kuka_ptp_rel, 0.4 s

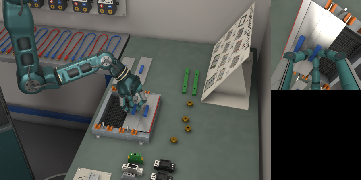R joints 6 -13 111 -26 -60 -141, 378 -81 54, 9 -5 -99, -77 63 -10, 15, tips 0 -18 152, 13 7 150, -12 7 150. Torso joints 829. Base. Camera -22 -1006 1022, 31 69 -66, 90 -44 -4

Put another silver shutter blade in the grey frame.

PTP_REL {A1 -0.06, A2 -0.01, A3 -0.09, A4 -0.06, A5 0.07, A6 0.11}
GRIP(14.3)
SET_thumb({thumb_x 0.0, thumb_y -9.2, thumb_z 3.4})
SET_index({index_x 0.2, index_y 5.6, index_z 1.3})
SET_middle({middle_x -1.7, middle_y 6.6, middle_z 2.3})
